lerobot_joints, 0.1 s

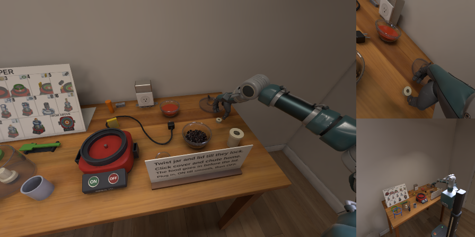R joints 79 64 -77 92 78 -57 13, 618 -295 51, 1 1 -100, 96 28 1, 42, tips 15 19 124, 24 76 125, 6 76 125, -10 40 66, -21 39 60. Torso joints 616. Base. Camera 136 -17 484, 74 -11 -67, -15 -99 0
{"j1.pos": 79.0, "j2.pos": 64.1, "j3.pos": -76.6, "j4.pos": 91.6, "j5.pos": 77.7, "j6.pos": -56.7, "j7.pos": 12.6, "grip.pos": 44, "thumb_x.pos": 15.3, "thumb_y.pos": 18.6, "thumb_z.pos": 124.3, "index_x.pos": 23.6, "index_y.pos": 75.6, "index_z.pos": 125.4, "middle_x.pos": 6.0, "middle_y.pos": 75.7, "middle_z.pos": 125.3, "ring_x.pos": -9.8, "ring_y.pos": 40.3, "ring_z.pos": 66.1, "little_x.pos": -21.2, "little_y.pos": 39.1, "little_z.pos": 59.6, "t1.pos": 615.8, "forward.pos": 0.0, "left.pos": 0.0, "turn_left.pos": 0.0}

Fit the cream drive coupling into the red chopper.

{"j1.pos": 77.8, "j2.pos": 64.3, "j3.pos": -76.8, "j4.pos": 92.0, "j5.pos": 76.9, "j6.pos": -55.4, "j7.pos": 13.1, "grip.pos": 44, "thumb_x.pos": 15.2, "thumb_y.pos": 18.5, "thumb_z.pos": 124.3, "index_x.pos": 23.8, "index_y.pos": 75.4, "index_z.pos": 124.6, "middle_x.pos": 5.9, "middle_y.pos": 75.9, "middle_z.pos": 125.3, "ring_x.pos": -10.6, "ring_y.pos": 39.9, "ring_z.pos": 66.0, "little_x.pos": -20.6, "little_y.pos": 38.6, "little_z.pos": 59.3, "t1.pos": 615.8, "forward.pos": 0.0, "left.pos": 0.1, "turn_left.pos": 0.0}
